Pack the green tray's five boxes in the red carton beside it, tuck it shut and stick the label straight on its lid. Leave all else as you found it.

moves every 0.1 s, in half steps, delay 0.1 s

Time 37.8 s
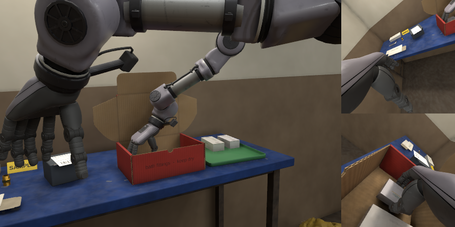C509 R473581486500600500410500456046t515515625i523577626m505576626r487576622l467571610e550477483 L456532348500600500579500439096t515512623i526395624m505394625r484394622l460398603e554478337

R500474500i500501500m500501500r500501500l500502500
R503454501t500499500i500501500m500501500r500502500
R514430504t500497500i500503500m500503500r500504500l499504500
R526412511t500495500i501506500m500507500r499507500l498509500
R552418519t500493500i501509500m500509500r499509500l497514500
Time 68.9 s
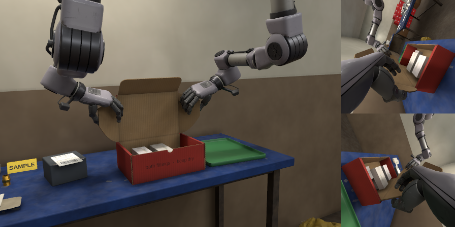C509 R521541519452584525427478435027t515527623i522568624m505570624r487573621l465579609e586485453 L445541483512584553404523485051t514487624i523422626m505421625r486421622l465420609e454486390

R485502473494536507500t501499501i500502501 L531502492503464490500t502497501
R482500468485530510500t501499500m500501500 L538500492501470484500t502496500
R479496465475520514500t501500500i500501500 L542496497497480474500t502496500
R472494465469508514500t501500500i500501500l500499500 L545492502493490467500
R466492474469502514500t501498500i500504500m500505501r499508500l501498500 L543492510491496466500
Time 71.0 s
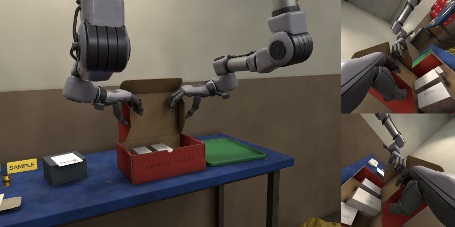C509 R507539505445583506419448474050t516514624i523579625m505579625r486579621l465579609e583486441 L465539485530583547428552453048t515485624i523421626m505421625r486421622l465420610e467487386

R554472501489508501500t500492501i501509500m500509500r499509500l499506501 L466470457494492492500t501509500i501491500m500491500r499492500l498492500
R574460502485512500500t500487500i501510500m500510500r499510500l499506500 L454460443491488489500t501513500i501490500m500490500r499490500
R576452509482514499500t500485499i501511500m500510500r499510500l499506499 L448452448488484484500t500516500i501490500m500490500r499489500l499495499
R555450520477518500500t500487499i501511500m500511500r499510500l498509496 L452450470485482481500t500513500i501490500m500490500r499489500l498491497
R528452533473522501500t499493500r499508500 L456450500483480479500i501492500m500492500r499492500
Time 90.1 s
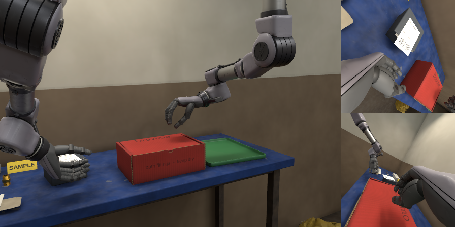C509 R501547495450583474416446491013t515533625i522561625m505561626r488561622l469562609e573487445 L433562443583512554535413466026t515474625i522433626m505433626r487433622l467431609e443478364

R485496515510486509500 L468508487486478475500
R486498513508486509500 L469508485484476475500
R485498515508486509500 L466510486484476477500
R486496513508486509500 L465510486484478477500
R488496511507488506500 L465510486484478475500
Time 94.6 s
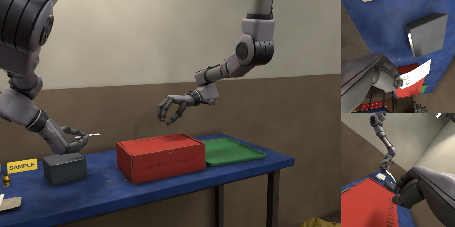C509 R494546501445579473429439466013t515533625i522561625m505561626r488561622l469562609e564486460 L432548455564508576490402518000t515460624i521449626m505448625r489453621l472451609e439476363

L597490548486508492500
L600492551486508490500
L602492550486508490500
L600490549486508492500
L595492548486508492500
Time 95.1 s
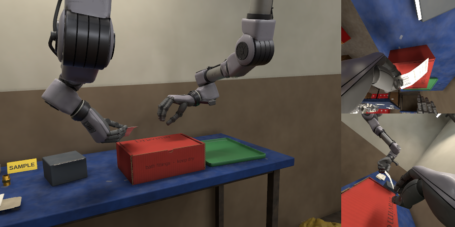C509 R495546502445579474429439466013t515533625i522561625m505561626r488561622l469562609e564486460 L460545468570512571484407532000t515460624i521449626m505448625r489453621l472451609e462485374

L591492547488506490500
L576492538490506493500
L557494527491504495500
L533498516495502496500
L513500506
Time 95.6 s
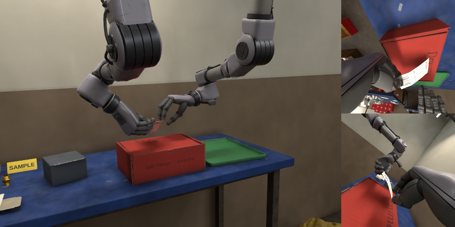C509 R495546502445579474429439466013t515533625i522561625m505561626r488561622l469562609e564486460 L480544478574514566479412542000t515460624i521449626m505448625r489453621l472451609e483486391

L502500501500502500500
hold
L500500500
R494502498 L501506498
R476510489 L504522495
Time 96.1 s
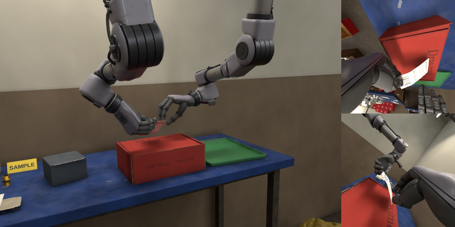C509 R494546501445579473429439466013t515533625i522561625m505561626r488561622l469562609e564486460 L481544478575514565480412542000t515460624i521449626m505448625r489453621l472451609e483486391

R454520479 L507534490499500502500
R432528468 L505538489
R425532464 L505536489
R431536466 L502532492
R447536475 L504526493
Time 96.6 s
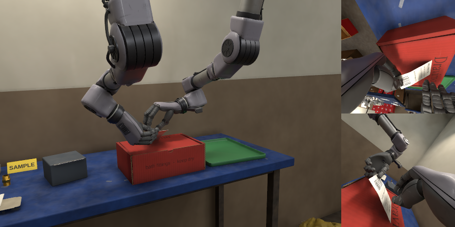C509 R479552494444579473429438466013t515533625i522561625m505561626r488561622l469562609e553485459 L482553475575515565480412542000t515460624i521449626m505448625r489453621l472451609e482486392

R472532488 L503514497
R490528497
R500524500
R502518501
Rt500498500
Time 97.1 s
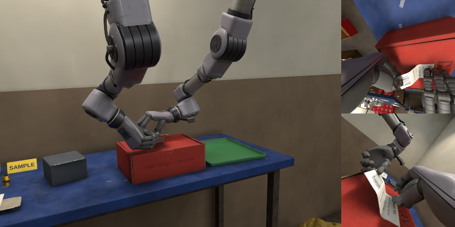C509 R474560492445579473429438466010t515536624i522561625m505561626r488561622l469562609e545481467 L483555475574515565481412542000t515460624i521448626m505448625r489453621l472451609e482486392

R501506498
Rt499493501
Rt499492502
Rt499491502 Lt501495498i500504498m500502499
Rt499490502 Lt500499500i500501500m500501500
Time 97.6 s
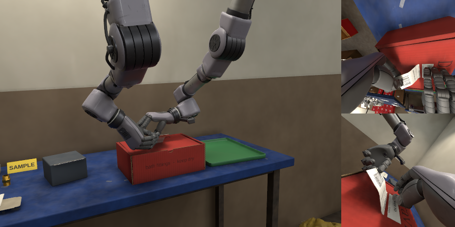C509 R474561492445579473429439466008t516538623i522561625m505561626r488561622l469562609e545480468 L483555475574515565481412542000t515460624i521448626m505448625r489453621l472451609e482486392

Rt499489503 Lt500501500i500499500m500499500
Rt498489503 Lr500499500l500499500
Rt498488503 Lt500501500i500498500m500499500r500498500l500498500
Li501494502m500498500r500498500
Rt498487502 Lt500502499i501493500m500496500r500496500l499496500
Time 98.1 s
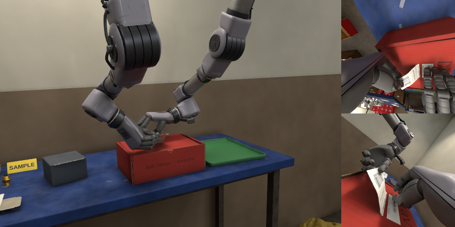C509 R473561492445579473429438466009t516537624i522561625m505561626r488561622l469562609e545481468 L483555475574515565481412542000t515463625i521449626m505447625r489452621l471450609e482486392

Rt497486502 Lt500507500i501486500m500492500r499492500l498492500
Rt497485502 Lt500508500i502483498m500492500r499487501l497488501
Lt500505500i501486497r499489500l498492500
R502504499t497485503 Li501490498m500497500l499494500
Rt497484503 Lm500499500
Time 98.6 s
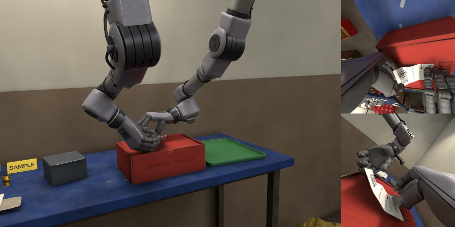C509 R473561492444579473429438466010t516535623i522561625m505561626r488561622l469562609e545481468 L483555475574515565481412542022t515470624i523430623m505437625r488437621l469438609e482486392

L501498496i500500501
Rt497484503 L507492483i500503501m500501500l500499500
Rt497483503 L515484471i500504501
L518482466i499505501
Rt497483503 L516480467i500505501
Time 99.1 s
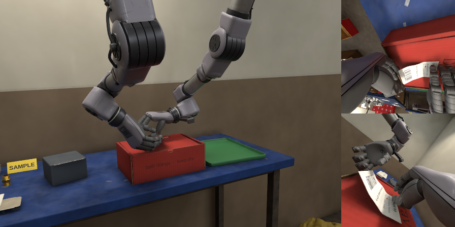C509 R473560492444579473429438466011t515535624i522561625m505561626r488561622l469562609e545481468 L484553471574515565481412542021t515470624i522432624m505437626r488437621l468436610e484485388

Rt497482503 L512480466
L501480461
L471480454
Rt496481502 L445482451
Rt496480502 L433484452
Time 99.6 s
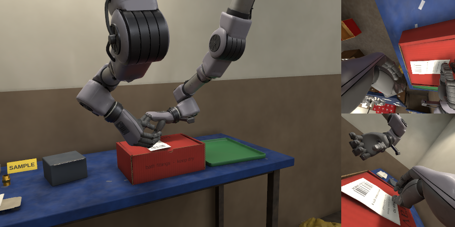C509 R473560492444579473429438466011t516535624i522561625m505561626r488561622l469562609e545481468 L480547459574515565481412543018t515470624i522436625m505437626r488437621l468436610e482483375

L437484457
L453488468
Rt496480503 L470494481
L486498490
hold
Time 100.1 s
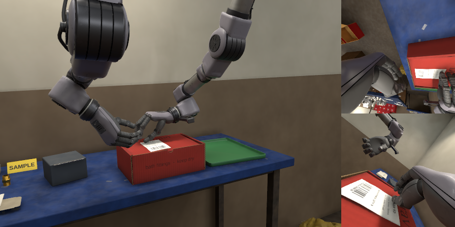C509 R473560492444579473429438466011t516534624i522561625m505561626r488561622l469562609e545481468 L469545451574515565481412543018t515470624i522436625m505437626r488437621l468436610e470482366

Rt495480502
hold
R502506499t495479502
R502496499
R506488493
R517486476t496483501
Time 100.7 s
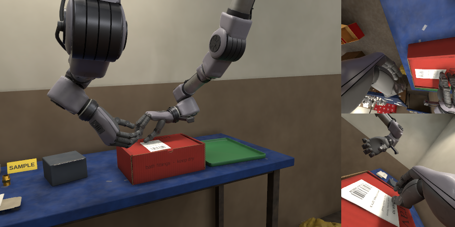C509 R473559492444579473429438466015t515531625i522561625m505561626r488561622l469562609e545481466 L469545451574515565481412542018t515470624i522436625m505437626r488437621l468436610e469482365

R524492461502502501500t498488500
R522506458t500495500
R515518471t502500500
R509524484t503502500
R503528488t504501500
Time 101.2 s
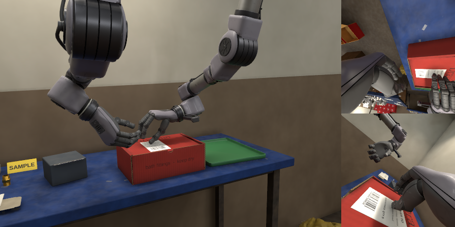C509 R477559485444579475429439466021t510525625i522561625m505561626r488561622l469562609e550485454 L469544451574515565481412542018t515470624i522436625m505437626r488437621l468436610e469482365

Rt504498501
R500514492t504494502
hold
hold
Rt502489503
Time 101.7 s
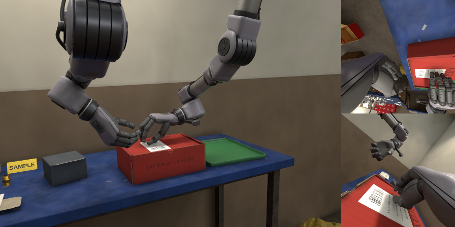C509 R477561485444579475429439466009t515536623i522561625m505561626r488561622l469562609e550484456 L469544451574515565481412542018t515470624i522436625m505437626r488437621l468436610e469482365

R500506492496498499500t502489503
R503506488t502488503
R508508477496500499500
R516508465t502488503
R520508460t502487503
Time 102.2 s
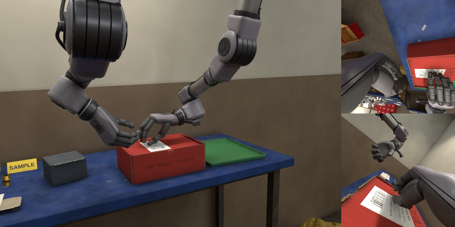C509 R478561483444579473429438467009t515536623i522561625m505561626r488561622l469562609e550485455 L469544451574515565481412542018t515470624i522436625m505437626r488437621l468436610e469482365

R520508460
R519508462t502486503
R519508468
R526508482t501485502
R531508501
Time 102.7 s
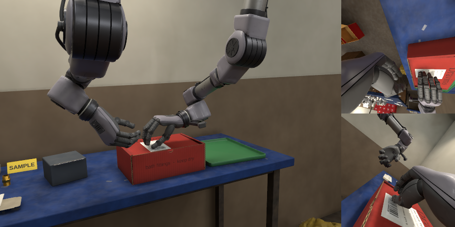C509 R482561475444579473429438467010t516535624i522561625m505561626r488561622l469562609e553486446 L469544451574515565481412542018t515470624i522436625m505437626r488437621l468436610e469482365

R533506509t500484502
R532506511t498484503
R532506511t497484503
R529506515t496484503
R515506521t496483503
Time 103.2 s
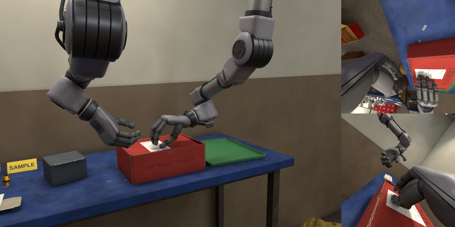C509 R489561477444578473429438467010t518535623i522561625m505561626r488561622l469562609e558487446 L469544451574515565481412542018t515470624i522436625m505437626r488437621l468436610e469482365

R499506525t496483503
R490504528t494482503
R487504530t493481503
R487504530502500501500t492481503
R487504530t491481503
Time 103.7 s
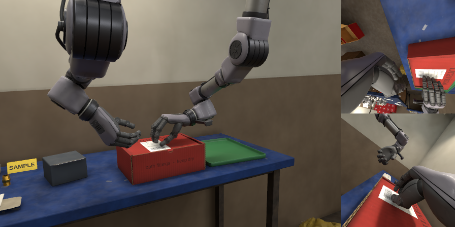C509 R488561483445578472429438468010t519536623i522561625m505561626r488561622l469562609e557486453 L469545451574515565481412542018t515470624i522436625m505437626r488437621l468436610e469482365

R487504530t491480503
R487504530t491480502
R487504530t491480502
R489504530t491480502
R489504530t491480502
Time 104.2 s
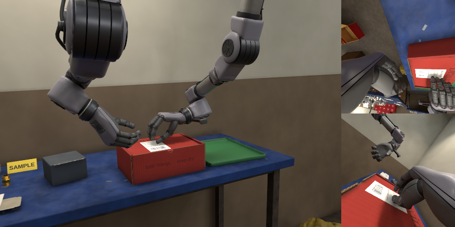C509 R484561491444578472429438467011t515535623i522561625m505561626r488561622l469562609e553484463 L469545451574515565481412542018t515470624i522436625m505437626r488437621l468436610e469482365

R490504526
Rt492479502
R500506506
Rt494480503
hold
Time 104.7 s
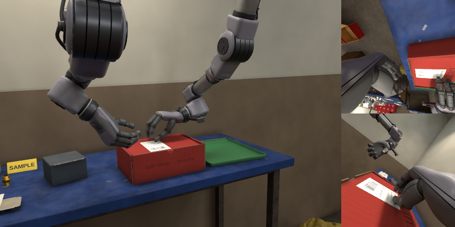C509 R483560494444578472429438467011t514534623i522561625m505561626r488561622l469562609e551482468 L469545451574515565481412542018t515470624i522436625m505437626r488437621l468436610e469482365

R501500502t495476502i500503500m500503500r500504500l499503500 Lt500503500i500497500m500497500r500497500l499497500
R506476502t495471501i501507500m500507500r499507500l499507500 Lt500506500i501494500m500493500r499493500l499493500
R520452504t495467499i501510500m500510499r499510500l498509500 Lt500509500i501491500m500490500r499490500l498491500
R552442507t498473497i501511500m500511500r499510500l498510500 Lt500511500i501490500m500490500r499489500l498490500
R578438512t503496499i501511500m500511500r499510500l498510500 Lt501511500i501489500m500490500r499490500l498490500
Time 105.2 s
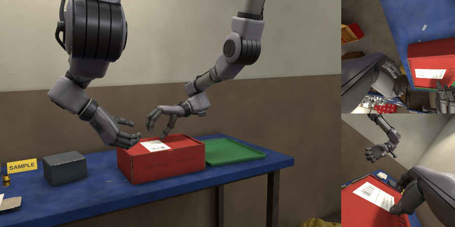C509 R486553495444579473429438467049t509505625i522569625m505569625r487570622l467570609e555485461 L469544451574515565481412542034t514477624i523429625m505428626r487428621l467428610e469482365

R592440512t505507500i501510500m500510500r499510500l498510500 Lt501511500i501489500m500490500r499490500l498490500
R594442512t505509501i501509500m500509500r499509500 Lt500508500
R588446511t503505500l499505500 Lm500496500
R580450510t501502500l499503500
R562464507
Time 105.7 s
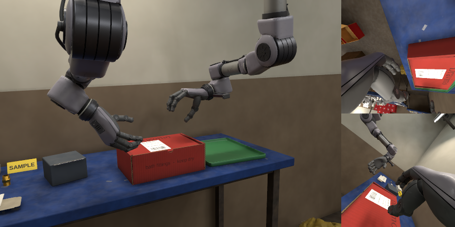C509 R509538499445579474428439467059t515509624i524583625m505583625r486583622l464583609e578486454 L469544451575515565481412542059t515490624i524416625m505417626r486416621l464416610e469482365

R538478505
R516488502
hold
hold
hold
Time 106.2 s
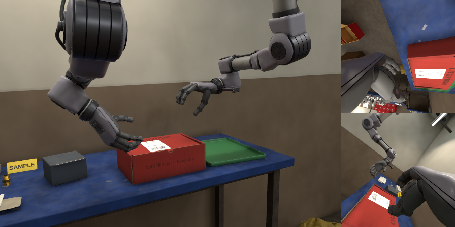C509 R516534500444579473429438467059t515509624i524584625m505584625r486583622l464584609e588484454 L469544451574515565481412542059t515490624i524416625m505416626r486416621l464416610e469482365

hold
hold
hold
hold
hold
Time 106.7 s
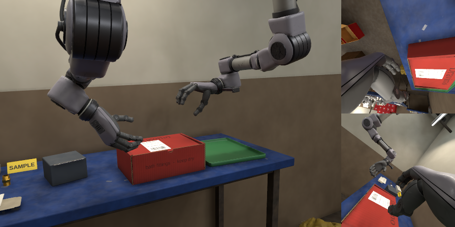C509 R516534500444579473429438467059t515509624i524584625m505584625r486583622l464584609e588484454 L469544451574515565481412542059t515490624i524416625m505416626r486416621l464416610e469482365

hold
hold
hold
hold
hold
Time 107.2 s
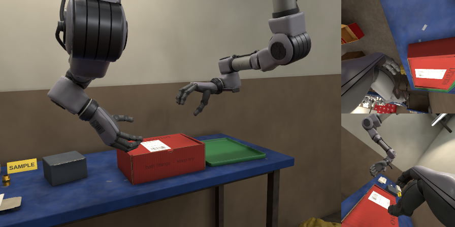C509 R516534500444579473429438467059t515509624i524584625m505584625r486583622l464584609e588484454 L469544451574515565481412542059t515490624i524416625m505416626r486416621l464416610e469482365

done
